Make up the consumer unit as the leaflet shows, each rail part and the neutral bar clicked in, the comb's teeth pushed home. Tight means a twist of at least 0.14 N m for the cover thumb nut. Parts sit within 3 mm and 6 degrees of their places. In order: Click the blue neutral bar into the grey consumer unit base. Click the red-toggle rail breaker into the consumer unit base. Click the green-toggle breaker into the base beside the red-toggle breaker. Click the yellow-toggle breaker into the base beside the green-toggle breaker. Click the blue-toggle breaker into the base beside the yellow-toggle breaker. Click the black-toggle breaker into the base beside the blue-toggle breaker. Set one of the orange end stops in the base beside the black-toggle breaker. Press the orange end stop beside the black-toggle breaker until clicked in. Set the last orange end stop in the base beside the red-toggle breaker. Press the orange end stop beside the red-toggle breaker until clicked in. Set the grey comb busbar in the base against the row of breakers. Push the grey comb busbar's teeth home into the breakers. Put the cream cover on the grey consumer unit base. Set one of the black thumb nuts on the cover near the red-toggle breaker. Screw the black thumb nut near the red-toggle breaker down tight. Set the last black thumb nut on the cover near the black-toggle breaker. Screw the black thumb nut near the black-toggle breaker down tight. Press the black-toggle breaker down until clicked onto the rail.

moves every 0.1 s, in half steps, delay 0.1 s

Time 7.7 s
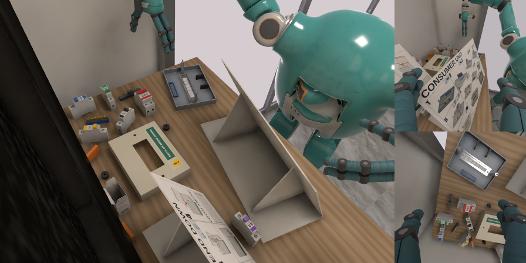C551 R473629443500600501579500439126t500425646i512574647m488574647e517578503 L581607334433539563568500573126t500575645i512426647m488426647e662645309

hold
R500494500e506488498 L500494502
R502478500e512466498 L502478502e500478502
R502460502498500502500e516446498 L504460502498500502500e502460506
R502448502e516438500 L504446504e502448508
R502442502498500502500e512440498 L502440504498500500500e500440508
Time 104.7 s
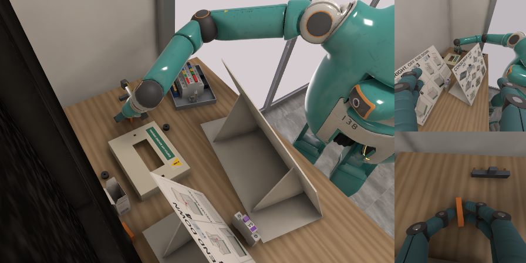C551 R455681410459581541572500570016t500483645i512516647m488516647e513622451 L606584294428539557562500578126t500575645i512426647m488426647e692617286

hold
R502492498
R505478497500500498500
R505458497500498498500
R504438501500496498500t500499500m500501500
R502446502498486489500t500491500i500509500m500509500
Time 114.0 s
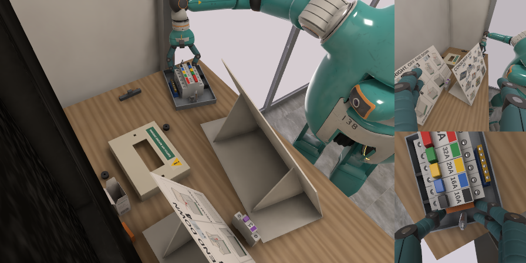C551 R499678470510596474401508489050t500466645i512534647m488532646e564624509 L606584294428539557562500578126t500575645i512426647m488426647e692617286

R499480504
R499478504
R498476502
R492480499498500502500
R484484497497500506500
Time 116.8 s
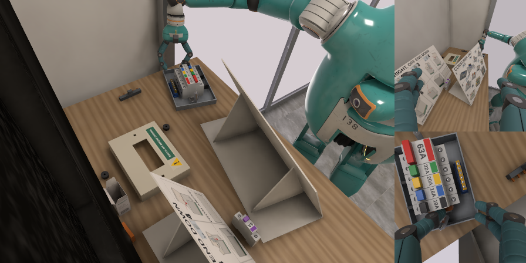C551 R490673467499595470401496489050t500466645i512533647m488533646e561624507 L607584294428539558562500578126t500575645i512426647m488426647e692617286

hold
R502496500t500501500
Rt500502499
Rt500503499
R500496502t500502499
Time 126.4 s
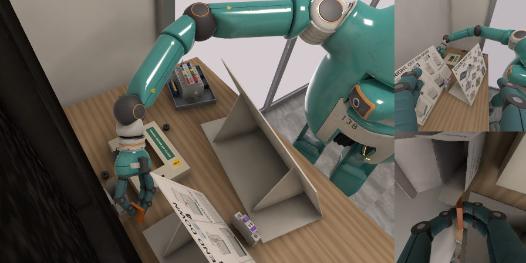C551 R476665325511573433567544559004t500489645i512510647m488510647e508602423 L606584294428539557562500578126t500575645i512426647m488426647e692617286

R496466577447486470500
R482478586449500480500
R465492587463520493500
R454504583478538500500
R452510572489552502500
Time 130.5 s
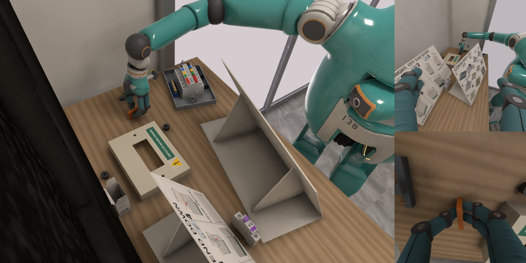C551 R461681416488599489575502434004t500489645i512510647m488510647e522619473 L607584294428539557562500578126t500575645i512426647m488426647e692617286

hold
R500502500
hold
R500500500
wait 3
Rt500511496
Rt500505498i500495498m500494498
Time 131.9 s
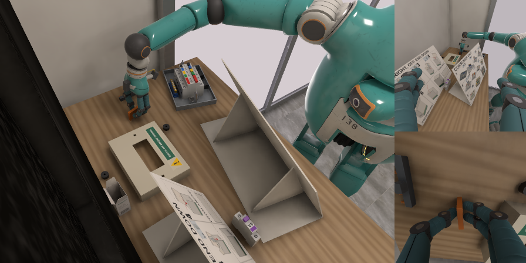C551 R461681416489599490575502434009t500487645i512512647m488513647e522619473 L606584294428539557562500578126t500575645i512426647m488426647e692617286

Rt500495500
Rm500503500
hold
hold
R502490500
R504474503
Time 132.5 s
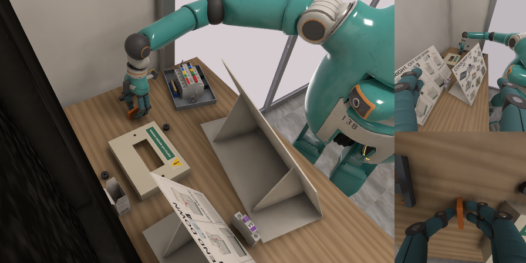C551 R461681416489599489575502434019t500481645i512518647m488518647e522619473 L606584294428539557562500578126t500575645i512426647m488426647e692617286

R504456503500502500500t500491500i500508499m500509499
R502440500500506498500t500483500i500517499m500517499
R503448496502522498500t500481500i500519500m500519500
R503476494503542496500i500514500
R503494494503558496500m500507500
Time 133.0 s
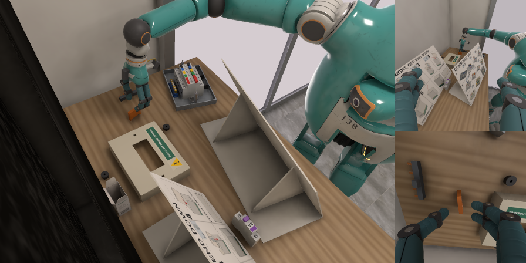C551 R461669416488599491569502428045t500468646i512530647m488530647e521613474 L606584294428539557562500578126t500575645i512426647m488426647e692617286

R503496494504564499500
R503498494504566501500
R503498494502568502500
R503498496502568502500
R501498496503568505500
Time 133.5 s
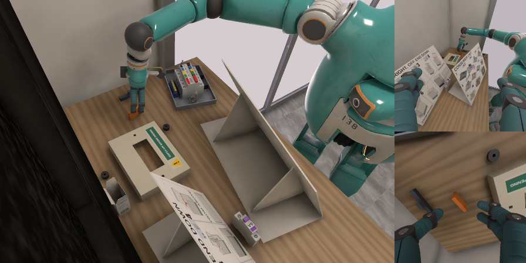C551 R462668415486599502517504401059t500461645i512537647m488537647e519612470 L606584294428539557562500578126t500575645i512426647m488426647e692617286

R503498496503566505500
R503498494501562506500
R503498494501552506500
R503498494501536506500
R502498498501520504500
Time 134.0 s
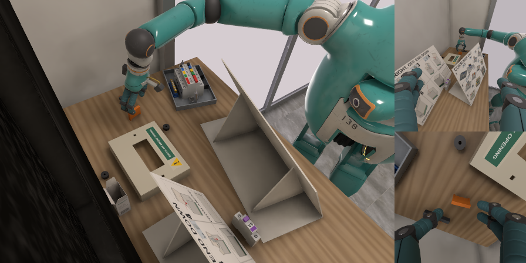C551 R463668414484598512459505409059t500461645i512537647m488537647e517614466 L606584294428539557562500578126t500575645i512426647m488426647e692617286

R502500500500508500500
R500500500
hold
hold
R498510500500498500500
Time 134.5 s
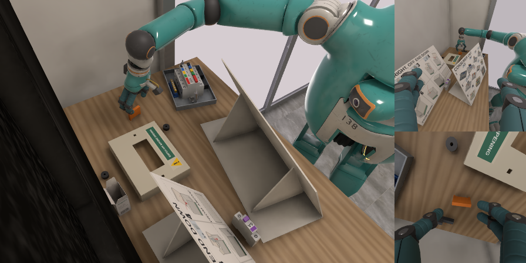C551 R463667413484598514450505413059t500461645i512538647m488537647e517615465 L606584294428539557562500578126t500575645i512426647m488426647e692617286

R496524501500498498500
R495540503500498498500
R495552503
R498546502
R498526502
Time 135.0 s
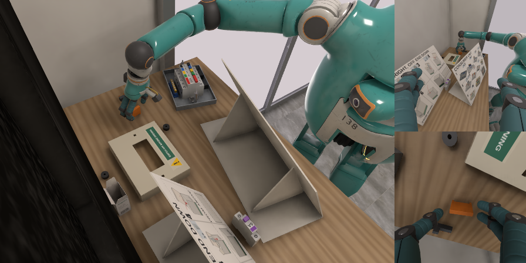C551 R462677414485598514452505413059t500461645i512538647m488537647e517619464 L606584294428539557562500578126t500575645i512426647m488426647e692617286

R500510500
hold
hold
R500500500t500505500i500495500m500495500
Rt500504500i500497500m500497500
Rt500504500i500497500m500497500
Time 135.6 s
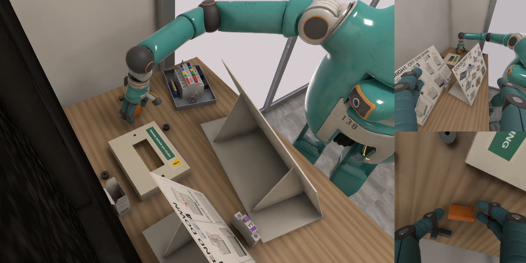C551 R462679414485598514452505413056t500463646i512536647m488536647e518620464 L606584294428539557562500578126t500575645i512426647m488426647e692617286

Rt500503500i500496500m500496500
Rt500505500i500495500m500495500
Rt500505500i500495500m500495500
Rt500505500i500495500m500495500
Rt500503499i500497499m500497499
Rt500506499i500496499m500495499
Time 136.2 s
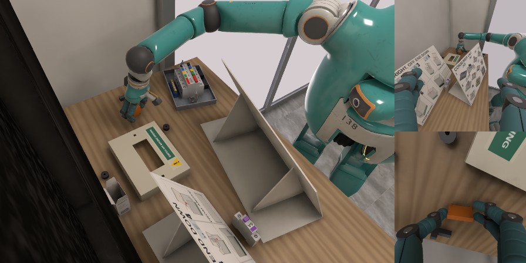C551 R462679414485598514452505413043t500470646i512530647m488530647e518620464 L606584294428539557562500578126t500575645i512426647m488426647e692617286

Rt500507498i500495499m500494499
hold
Rt500507498i500496499m500492498
hold
Rt500506499i500498500m500490498
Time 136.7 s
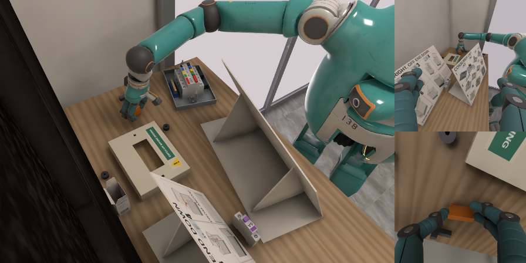C551 R462679414485598514452505413038t500472645i512524646m488530647e518620464 L606584294428539557562500578126t500575645i512426647m488426647e692617286

hold
R500496500
R500480500
R502466502496498497500m500492499
R511470508482496488500t500505499i500501500m500493499
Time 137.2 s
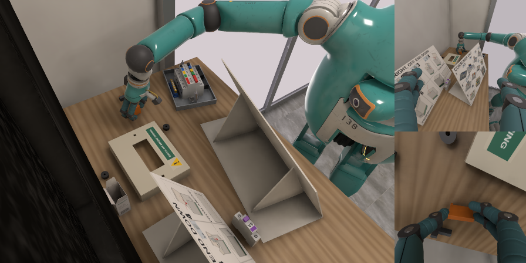C551 R462677414485598514452505413037t500472645i512522646m488530647e517620464 L606584294428539557562500578126t500575645i512426647m488426647e692617286

R521482516467498480500t500504499
R532488526456502473500m500493499
R547488533449508470500t500503500i500502501m500494499
R565482541457526471500m500493499
R581468546474542475500i500501500m500492498
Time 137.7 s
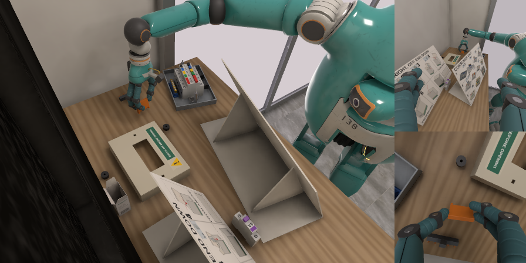C551 R470672418504598481450486415038t500472645i512523646m488530647e525621477 L606584294428539557562500578126t500575645i512426647m488426647e692617286

R589450543501548486500t500505499i500499500m500493499e561510567
R593442538523548494500t500504499i500500499m500494499e546484556
R590446531538542503500t500503499i500501500m500495499e526440546 Le502500500
R587460525547530509500e508416532
R578488519547516511500t500502499m500495499e495410515
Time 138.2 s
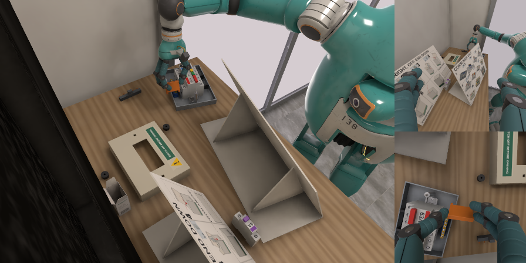C551 R494659430503598483418493443038t500472646i512524646m488530647e539619495 L606584294428539557562500578126t500575645i512426647m488426647e692617286

R564518514541508510500t500504499m500494499e489430502
R547532511529502508500t500506499i500498500m500493499e489458494
R531530508520500504500t500508498i500497499m500491498e488482488
R520520504512500502500
R512516502508500501500t500506499m500492499
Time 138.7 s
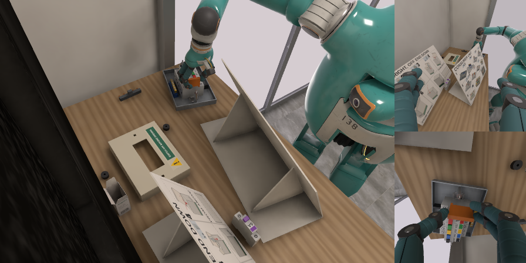C551 R510662435494599516414503449038t500472645i512524646m488530647e537603496 L606584294428539557562500578126t500575645i512426647m488426647e692616286

R504506501t500505499i500501500
Rt500504500m500493499
Rt500503500i500502501m500494499
Rt500502500i500502501
R500504500502500500500i500502501m500495499
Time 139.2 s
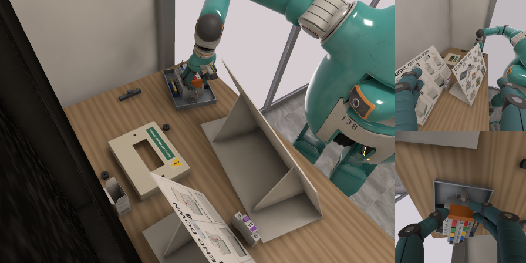C551 R511664435493598520414504450038t500472646i512523645m488530647e536603495 L606584294428539557562500578126t500575645i512426647m488426647e692617285

R498518500506498503500t500502499
R496532501507496503500i500502500
R498538502506496503500t500502499m500496499
R500538502t500502500
R499532504t500504499i500499500m500494499
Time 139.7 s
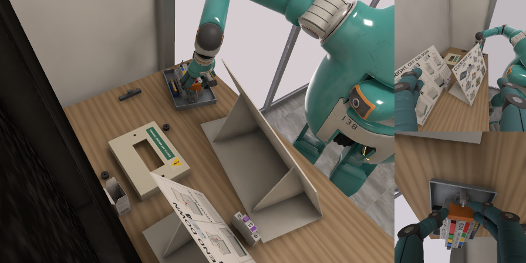C551 R511670436491597524415505448040t500471646i512526646m488530647e534601493 L606584294428539557562500578126t500575645i512426647m488426647e692617285

R499526504t500508498i500496499m500491498
R500520502
R500516502
R500510502t500506499i500499500m500492498
R500504500t500504499m500495499
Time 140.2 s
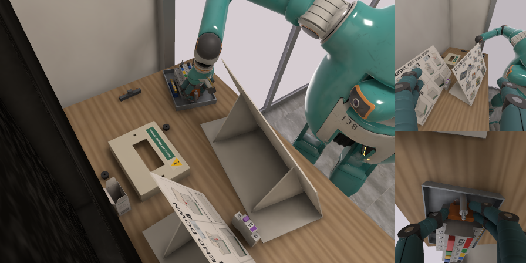C551 R511677436490597524415504448037t500472645i512523645m488530647e534602493 L606584294428539557562500578126t500575645i512426647m488426647e692617285

R500502500t500501500m500498500
Rt500499500i500501500m500501500
Rt500497500i500503500m500502500
Rt500496500i500505500m500503500
Rt500495500i500507500m500504500
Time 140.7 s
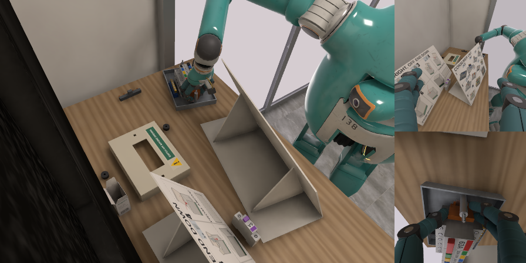C551 R511677436490597524415504448039t500471645i512523645m488531647e534603493 L606584294428539557562500578126t500575645i512426647m488426647e692617285

Rt500494500i500507501m500503500
Ri500506501m500501500
Rt500495501i500504501
Rt500495500
R500498502i500502500
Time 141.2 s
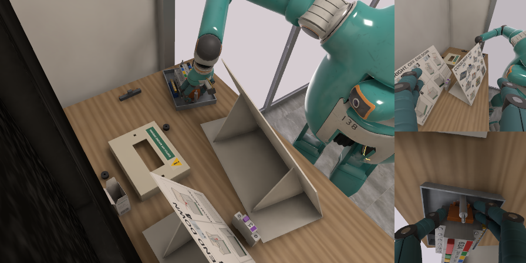C551 R510677436490597523415504448050t500466645i512532647m488534647e534603493 L606584294428539557562500578126t500575645i512426647m488426647e692617285

R500490500t500496500
R502480498
R503476496
R501478496t500499501
R495482493499500504500t500502500
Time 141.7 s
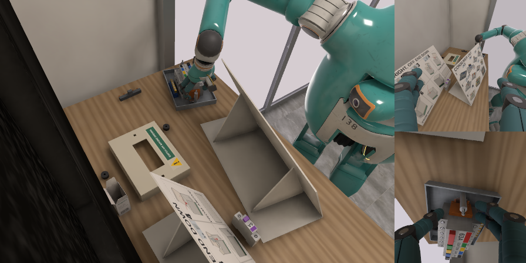C551 R511673436490597524415504448054t500463645i512534647m488534647e534602493 L606584294428539557562500578126t500575645i512426647m488426647e692617285

R487486491499500506500
R475490491496500509500t500503500
R467494490495500513500
R467498490495500515500
R473500491495500513500
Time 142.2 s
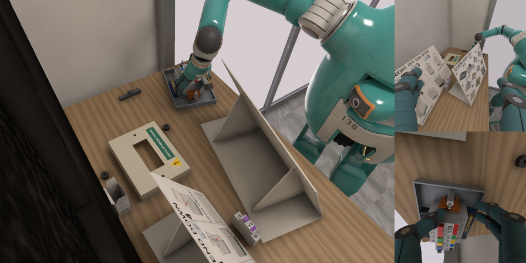C551 R505670433482596521415495448051t500465646i512534646m488534647e534602492 L606584294428539557562500578126t500575645i512426647m488426647e692617285

R485500495
hold
hold
R502502502
R501506504
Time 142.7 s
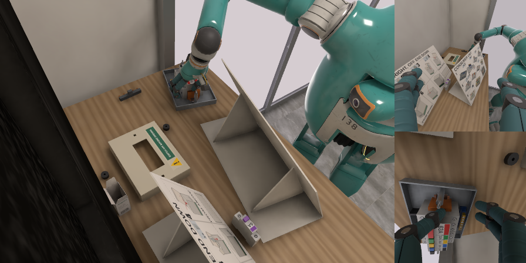C551 R502670432478596519415491448051t500466646i512534646m488534647e533602492 L606584294428539557562500578126t500575645i512426647m488426647e692617285

R501510504
R501512504
R500514502
R500516502
R500518502e497496495
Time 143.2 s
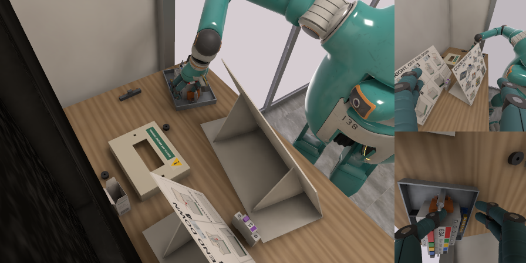C551 R502672433478596520415491448049t500467645i512534646m488534647e534602492 L607584294428539557562500578126t500575645i512426647m488426647e692617285

R497520504t500497501
R497520504
Rt500496502
hold
R498514502t500495502
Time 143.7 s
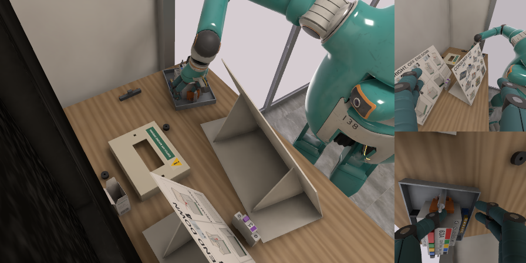C551 R502673433479596521415493448049t500468644i512534646m488534647e533601491 L607584294428539558562500578126t500575645i512426647m488426647e692617286

R500506502
R500498502t500494502
R502490500t500494502
R502490498
Rt500501500
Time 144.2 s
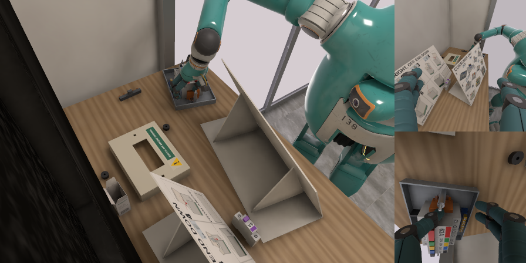C551 R502671433478596520415491448054t500463646i512534646m488534647e533602492 L606584294428539557562500578126t500575645i512426647m488426647e692617285

Rt500503499
hold
hold
hold
R500496500
R502480500
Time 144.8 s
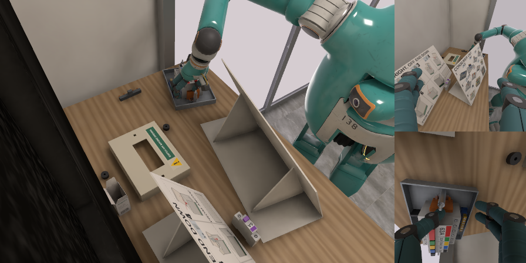C551 R502671433478596519415491448052t500465646i512534646m488534647e534602492 L606584294428539557562500578126t500575645i512426647m488426647e692617286

R502462498t500505500i500496500m500495500
R499446496t500511500i500489500m500488500
R487438493498496500500t500504499i500497500m500497499
R456450484494490497500t500503500i500498500m500497500
R425468476489482494500t500501500i500499500m500498500
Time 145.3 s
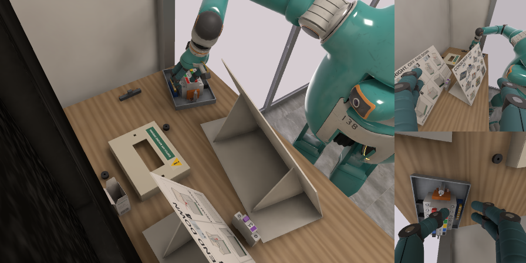C551 R500658431478596517416490446038t500472645i512527647m488527647e534601493 L607584294428539557562500578126t500575645i512426647m488426647e692617286

R399478473486474489500t500505499i500496499m500495499
R388486477484468487500t500503500i500497500m500497500
R390502487486466487500t500501500i500499500e471474462
R400520501488466486500t500504500i500497500m500497500e471474460
R413534516492470486500t500501500i500499500m500499500
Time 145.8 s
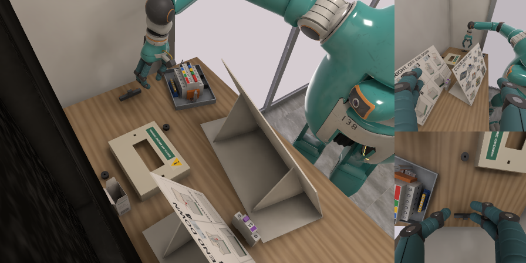C551 R472656426488599500432492427034t500474645i512526646m488525647e527597485 L606584294428539557562500578126t500575645i512426647m488426647e692617285

R425540529496474489500t500504499i500497499m500497499
R441546542501478492500t500500501i500498500m500499500
R451540546505480495500t500502500m500498500
R465534542505486495500t500505499i500496500m500496499
R480526533505492497500t500499500i500500501m500501500
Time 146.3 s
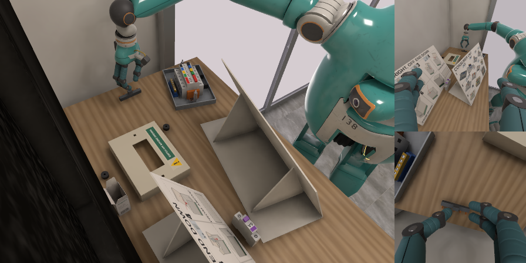C551 R455666435499600498449498414028t500478645i512523646m488522646e520596474 L606584294428539557562500578126t500575645i512426647m488426647e692617286

R490514519m500501500
R497504506502498500500
hold
hold
R503514505502498500500
